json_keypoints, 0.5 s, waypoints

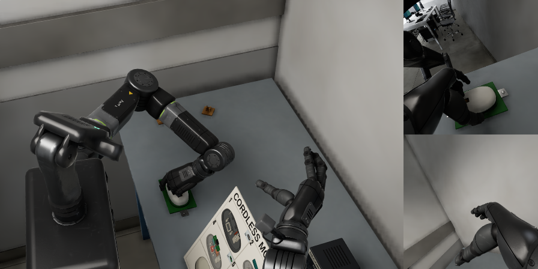R 439 -35 508, -5 98 -20, 90 14 42, 96, tips 15 -12 123, 21 106 124, 4 106 125, -13 107 122, -28 104 102. L 279 342 53, -4 36 -93, 99 12 0, 51, tips 16 -2 124, 15 -93 125, 6 -44 69, -10 -41 62, -22 -40 56. Base. Camera 114 -647 1300, 17 68 -72, 97 -24 0
{"right": {"points": [445.7, -152.4, 531.8, 387.3, -42.9, 483.2, 491.4, -27.2, 531.9], "thumb": [14.9, -12.0, 123.1], "index": [21.1, 105.6, 124.2], "middle": [3.9, 106.3, 125.3], "ring": [-12.6, 106.7, 121.6], "little": [-28.1, 104.4, 102.2]}, "left": {"points": [283.5, 297.9, 164.3, 314.0, 346.0, 52.7, 243.1, 337.3, 52.5], "thumb": [16.1, -2.0, 124.0], "index": [14.6, -93.0, 124.7], "middle": [6.2, -43.8, 68.5], "ring": [-9.8, -41.0, 61.8], "little": [-21.7, -39.6, 55.6]}, "base": [0.0, 0.0, 0.000]}

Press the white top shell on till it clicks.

{"right": {"points": [445.6, -152.4, 531.3, 387.3, -42.8, 482.7, 491.4, -27.2, 531.5]}, "left": {"points": [284.6, 297.9, 170.4, 314.1, 345.9, 58.9, 244.9, 337.4, 58.7], "thumb": [14.6, -2.6, 124.1], "index": [15.1, -90.8, 125.2], "middle": [6.2, -43.7, 73.8], "ring": [-9.8, -40.0, 66.0], "little": [-21.5, -39.3, 58.3]}}
